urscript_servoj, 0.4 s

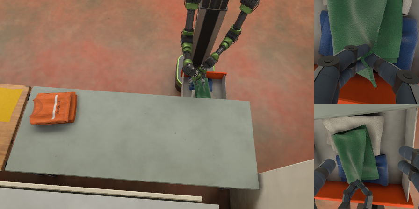R joints -2 17 89 50 -94 98, 588 -99 902, 10 17 -98, 2 -98 -17, 90, tips 0 -54 146, 12 53 147, -12 53 147. L joints -35 -1 91 22 -64 116, 436 -34 766, 20 13 -97, 2 -99 -13, 0, tips 0 5 146, 12 -4 148, -12 -5 147. Torso joints 663. Base. Camera 1562 -396 2599, -40 -2 -91, -8 100 2
servoj([-0.0296, 0.2909, 1.5458, 0.8712, -1.6488, 1.7123]) # right
rq_move(74) # right
set_thumb([0.000, -0.054, 0.146]) # right
set_index([0.012, 0.053, 0.147]) # right
set_middle([-0.012, 0.053, 0.147]) # right
servoj([-0.6101, -0.0162, 1.5899, 0.3896, -1.1087, 2.0234]) # left
rq_move(255) # left
set_thumb([0.000, 0.005, 0.146]) # left
set_index([0.012, -0.004, 0.148]) # left
set_middle([-0.012, -0.005, 0.147]) # left
set_torso([0.663])
set_base([0.000, 0.000, 0.0000])

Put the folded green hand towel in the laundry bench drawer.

rq_move(73) # right
servoj([-0.5469, -0.0524, 1.6551, 0.4776, -1.1329, 1.9451]) # left
rq_move(254) # left
set_thumb([0.000, -0.023, 0.129]) # left
set_index([0.012, 0.020, 0.134]) # left
set_middle([-0.012, 0.017, 0.135]) # left
set_base([0.000, 0.000, 0.0002])
